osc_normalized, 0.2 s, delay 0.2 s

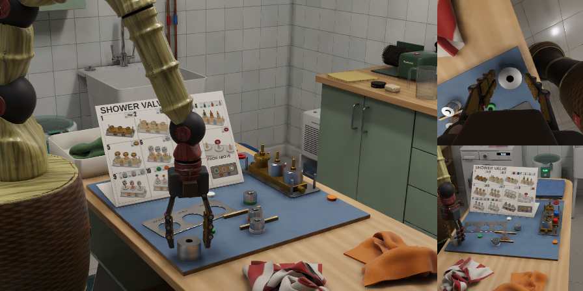R 382 -269 59, 0 0 -100, -96 29 0, 72. Base. Camera -146 -1507 755, 42 85 -32, 90 -44 1

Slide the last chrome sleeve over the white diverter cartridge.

[0.000, 0.000, 0.000, 0.000, 0.000, 0.000, 0.30, 0.000, 0.000, 0.000]
